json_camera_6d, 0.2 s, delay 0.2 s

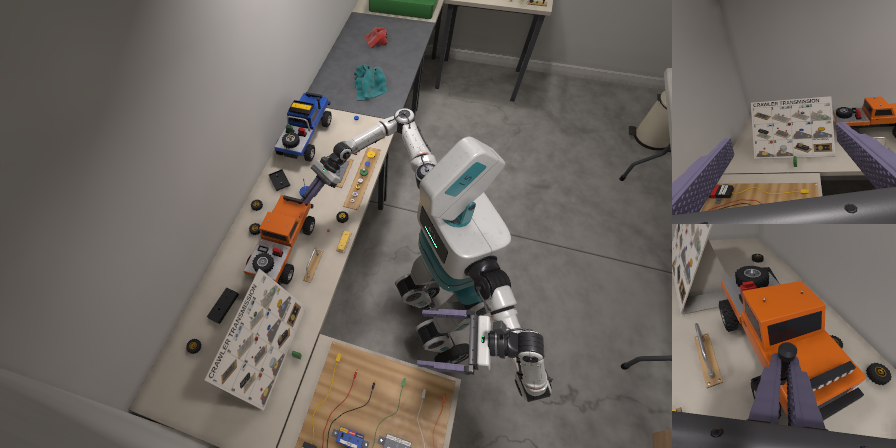R -129 -103 1802, -60 76 25, -61 -64 47, 9. L 240 308 1136, -91 3 41, 20 -83 51, 128. Base. Camera 2441, -7 -55 -84
{"right": {"position": [-0.129, -0.103, 1.802], "rotation": [-0.513, -0.128, -0.849, -0.613, -0.637, 0.467], "gripper": 0.009}, "left": {"position": [0.240, 0.308, 1.136], "rotation": [-0.355, -0.551, -0.755, 0.202, -0.834, 0.514], "gripper": 0.128}, "base": [0.000, 0.000, 0.000]}

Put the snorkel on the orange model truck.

{"right": {"position": [-0.163, -0.060, 1.788], "rotation": [-0.494, -0.115, -0.862, -0.648, -0.612, 0.453], "gripper": 0.000}, "left": {"position": [0.240, 0.308, 1.136], "rotation": [-0.356, -0.551, -0.755, 0.202, -0.834, 0.513], "gripper": 0.128}, "base": [0.000, 0.000, 0.000]}
